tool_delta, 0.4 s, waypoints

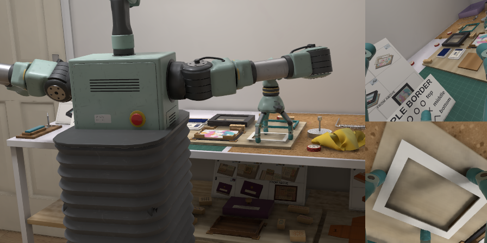R 299 486 1832, 0 100 0, -93 0 37, 123, tips 0 -68 148, 61 33 147, -61 34 147. L -383 284 2001, 89 10 45, 46 -11 -88, 142, tips 0 82 147, 71 -41 147, -71 -41 147. Base. Camera 1313, -1 22 97, 100 5 0

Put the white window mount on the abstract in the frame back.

R500503477500500500485t500501500i494498501m507498501 L500500500500500500500 B500500500
